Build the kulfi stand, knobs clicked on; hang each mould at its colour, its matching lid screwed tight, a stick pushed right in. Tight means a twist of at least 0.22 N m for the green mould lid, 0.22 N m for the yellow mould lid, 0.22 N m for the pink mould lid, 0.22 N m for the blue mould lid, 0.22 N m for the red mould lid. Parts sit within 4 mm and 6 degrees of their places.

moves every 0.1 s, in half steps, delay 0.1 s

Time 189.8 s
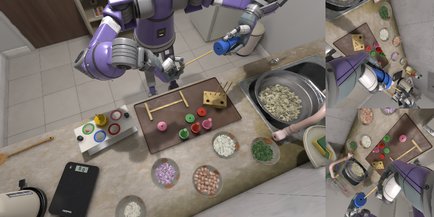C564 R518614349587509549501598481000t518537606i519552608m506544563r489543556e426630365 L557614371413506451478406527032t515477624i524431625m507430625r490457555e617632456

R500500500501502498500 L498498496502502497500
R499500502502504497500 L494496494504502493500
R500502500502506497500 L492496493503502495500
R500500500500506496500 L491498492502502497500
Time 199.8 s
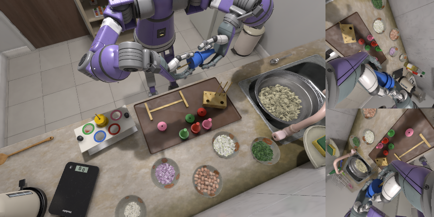C564 R522615351587501549508598484042t515515624i524572625m506573625r490543556e427633365 L535614358413511453475406525061t515491624i524415625m506415625r490460566e609629433

R436512468483498502500 L540520518493504484500
R423522461472498505500 L533534510486508471500
R416530461461498508500 L523546500480510459500
R413536462453496510500 L513556489478514450500
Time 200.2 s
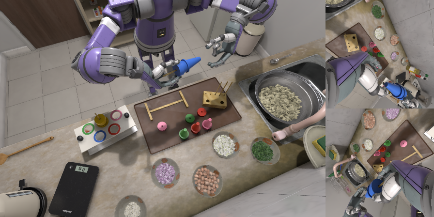C564 R509617344587508549507596473042t515515624i524572625m506573625r490543555e419633368 L544618362413519455464412531061t515491624i524415625m506416625r490460566e613630440

R413538462449492512500 L506560485478518446500
R413540462448490519500 L504564484480520442500
R411540463446486522500e448490535 L503568483483524442500
R412538464448482523500t504533491e452488535 L503566483487528442500
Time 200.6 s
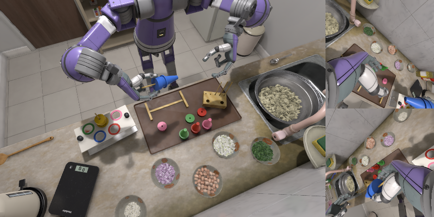C564 R489627335582534546500580440042t515515624i524572625m506573625r490543555e407633375 L546632359420546460439438550061t515491624i524415625m506416625r490460566e613632441

R413540462449480524500 L503566483491530444500
R415542463452478528500 L502566480494532446500
R415542463451474529500 L502568480496536447500
R417540464455470530500 L504564481497540450500
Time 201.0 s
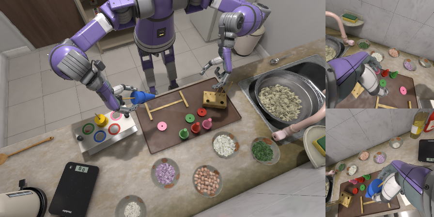C564 R469637327566565538499551414042t516515624i524572625m506573625r490543555e398631382 L547648356438574472434471569061t515491624i524415625m506416625r490460566e610633437

R418540467457468531500 L501564482500542452500
R417540464459468532500 L501564482501544454500
R415544463461466533500 L500566484501548454500
R418544467462464534500 L500564484502550457500
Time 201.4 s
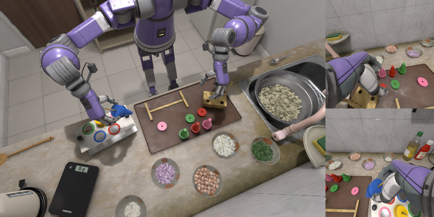C564 R450647318541588525513522403042t516515624i524572625m506573625r490543555e391631388 L549663352463592488453493588061t515491624i524415625m506416625r490460566e608635433

R418544467464462535500 L502562485502550460500
R424540468469464533500 L501556487504548465500
R435534472474470529500 L500546488503540471500
R453526482481478521500 L500534493500530479500
